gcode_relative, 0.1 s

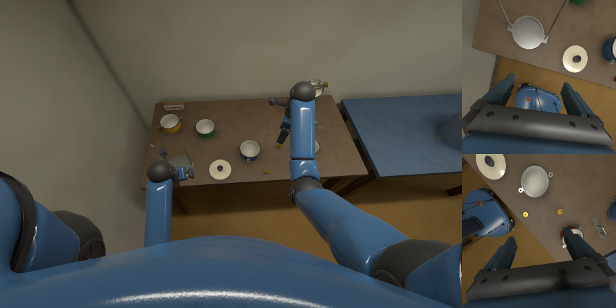R 602 -185 1053, 5 3 -100, 94 -32 4, 94. L 396 246 960, 32 1 -95, 24 -97 7, 94. Base. Camera 97 5 1710, 50 4 -87, 7 -100 0

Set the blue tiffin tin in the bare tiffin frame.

T1 G91 G1 X0.3 Y0.0 Z-0.3
T2 G91 G1 X0.0 Y0.1 Z0.0
